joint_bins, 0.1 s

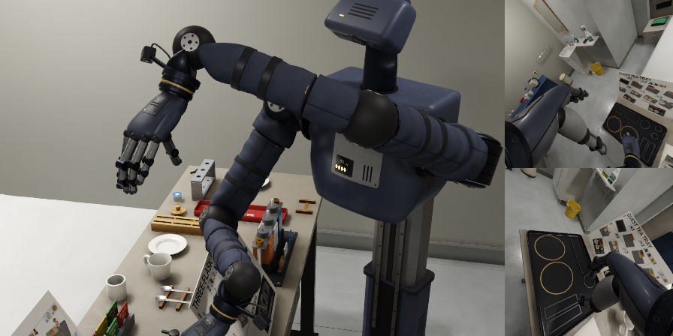R joints 34 15 -56 95 1 -90 69, 544 -60 202, 0 0 -100, 96 -28 0, 42, tips 15 18 124, 24 75 125, 6 75 125, -10 40 66, -21 39 59. L joints 119 -6 -84 55 -101 91 -119, 591 -109 676, 0 0 -100, -100 0 0, 96, tips 15 12 123, 21 -106 124, 4 -106 125, -13 -107 122, -28 -104 102. Torso joints 891. Base. Camera 1216 706 1183, -66 -61 -45, -67 74 -2

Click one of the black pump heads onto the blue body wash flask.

130 146 128 127 152 158 97 110 128 128 128 128 128 128 128 128 128 128 128 128 128 128 128 128 128 128 129 128 128 128 255 128 128 128 128 128 128 128 128 128 128 128 128 128 128 128 129 128 128 128
